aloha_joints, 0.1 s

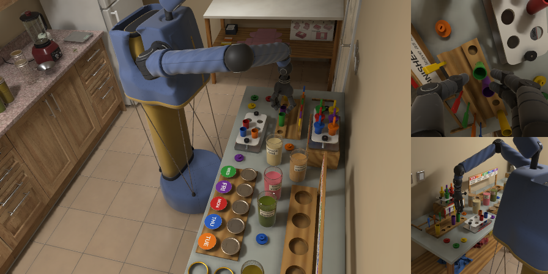R joints 110 9 -115 107 -64 13 19, 662 99 144, -1 0 -100, -98 21 1, 44, tips 0 -34 177, 15 32 178, -15 32 178. Torso joints 698. Base. Camera 1187 -1380 1397, -44 59 -68, 86 50 -11
[1.916, 0.157, -2.007, 1.862, -1.116, 0.228, 0.326, 0.29, 0.000, -0.034, 0.177, 0.015, 0.032, 0.178, -0.015, 0.032, 0.178, 0.698, 0.000, 0.000, 0.000]

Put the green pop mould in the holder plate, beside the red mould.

[1.910, 0.156, -2.009, 1.860, -1.115, 0.222, 0.325, 0.29, 0.000, -0.034, 0.177, 0.015, 0.032, 0.178, -0.015, 0.033, 0.178, 0.698, 0.000, 0.000, 0.000]
